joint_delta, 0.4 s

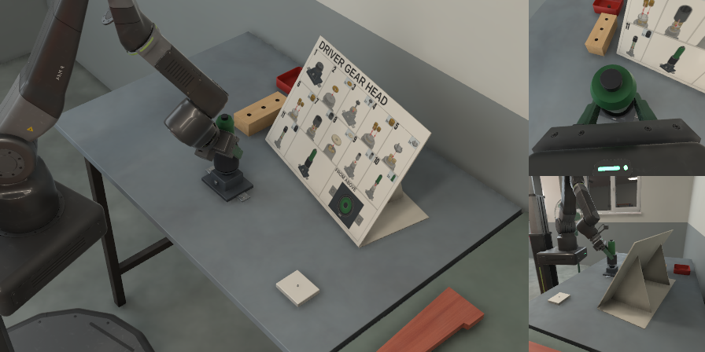R joints 44 38 104 72 31 66, 443 -247 891, 62 8 -78, 13 -99 1, 57. Torso joints 470. Base. Camera -607 -1080 2022, 61 42 -67, 57 -82 0

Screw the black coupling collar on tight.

R500500499499501501519 B500500500
